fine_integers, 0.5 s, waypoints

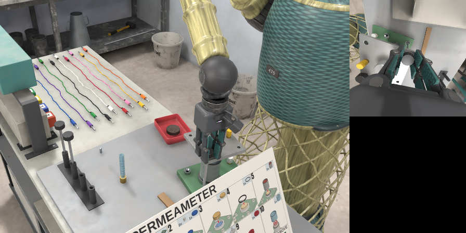R 599 206 210, 0 -1 -100, 100 -2 0, 26. Base. Camera 1047 772 840, -41 -69 -59, -87 49 4
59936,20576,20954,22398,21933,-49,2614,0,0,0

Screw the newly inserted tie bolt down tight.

59925,20655,21086,7480,30410,-21,3732,11,4,-1
